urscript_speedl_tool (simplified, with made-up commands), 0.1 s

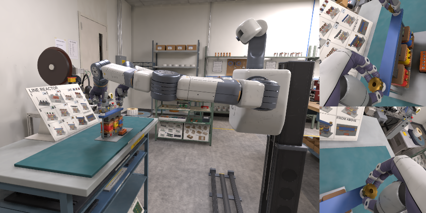R -233 194 1170, 1 100 0, -49 0 87, 21, tips 15 28 124, 24 65 125, 6 65 125, -10 43 56, -22 42 51. L -279 193 964, 0 100 0, 43 0 -90, 21, tips 15 -29 124, 24 -64 125, 5 -65 125, -10 -43 56, -22 -42 51. Base. Camera 1223, 0 18 98, 100 -2 0

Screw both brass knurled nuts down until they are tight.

right: speedl(in_tool([-0.009, 0.002, 0.001, -0.01, 0.00, -0.17]), a=5)
right: rq_move(237)
right: set_thumb([-0.008, -0.111, 0.059])
right: set_index([0.008, 0.059, 0.024])
right: set_middle([0.005, 0.066, 0.036])
right: set_ring([0.000, 0.000, 0.000])
right: set_little([0.000, 0.000, 0.000])
left: speedl(in_tool([0.004, 0.002, -0.009, -0.08, 0.03, -0.09]), a=5)
left: rq_move(238)
left: set_thumb([-0.005, 0.129, 0.059])
left: set_index([0.010, -0.062, 0.022])
left: set_middle([0.000, -0.066, 0.027])
left: set_ring([0.000, 0.000, 0.000])
left: set_little([0.000, 0.000, 0.000])
set_base([0.000, 0.000, 0.00])
